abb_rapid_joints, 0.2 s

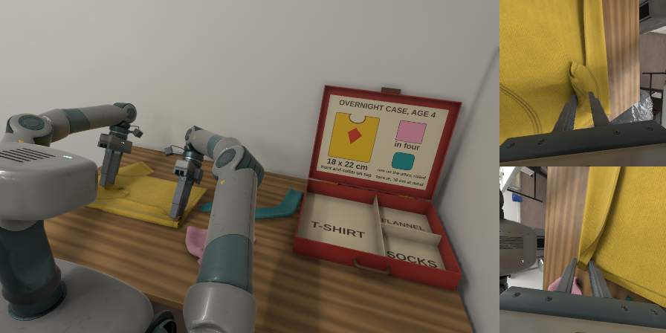R joints 107 -9 -124 47 -22 107 -43, 558 74 30, -67 -1 -74, 74 0 -67, 30. L joints 109 31 -124 52 126 -115 -75, 634 388 31, -55 0 -84, -84 -1 55, 29. Torso joints 456. Base. Camera -151 -340 651, 85 22 -48, 29 -96 6
T_ROB_R: MoveAbsJ [107.5,-8.8,-124.4,47.0,-21.6,107.1,-42.9], vmax, fine, tool0;
T_ROB_R: g_MoveTo 29.6;
T_ROB_L: MoveAbsJ [109.3,31.1,-124.0,51.5,125.9,-114.6,-74.7], vmax, fine, tool0;
T_ROB_L: g_MoveTo 29.5;
Set_torso [456.0];
Set_base [0.0,0.0,0.0];

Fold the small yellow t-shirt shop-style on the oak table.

T_ROB_R: MoveAbsJ [108.5,-8.0,-123.9,49.5,-21.2,106.1,-42.0], vmax, fine, tool0;
T_ROB_R: g_MoveTo 29.9;
T_ROB_L: MoveAbsJ [110.3,32.4,-123.7,54.1,126.1,-114.4,-73.3], vmax, fine, tool0;
Set_base [0.0,0.1,0.0];
